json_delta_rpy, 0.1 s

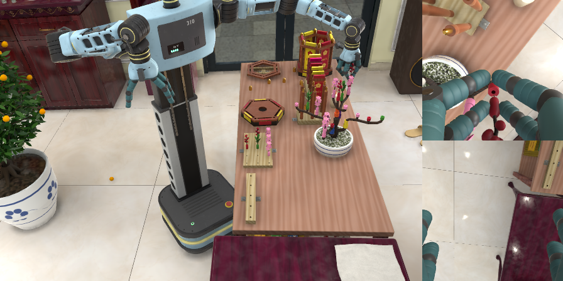R 455 -286 570, 0 0 -100, 47 88 0, 112, tips 19 -66 131, 19 66 131, -19 66 131, -19 -66 131. L 399 645 275, 0 0 -100, 2 100 0, 0, tips 18 7 129, 19 -10 129, -19 -9 131, -19 13 131. Base. Camera 1416 -566 1197, -69 34 -64, 51 86 -9

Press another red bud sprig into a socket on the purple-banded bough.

{"left": {"position": {"x": 0.5, "y": -0.1, "z": -3.0}, "thumb": {"thumb_x": 0.0, "thumb_y": -5.6, "thumb_z": -2.0}, "index": {"index_x": 0.0, "index_y": 7.6, "index_z": -3.9}, "middle": {"middle_x": 0.0, "middle_y": 8.0, "middle_z": -4.0}, "ring": {"ring_x": 0.0, "ring_y": -7.8, "ring_z": -4.0}}}
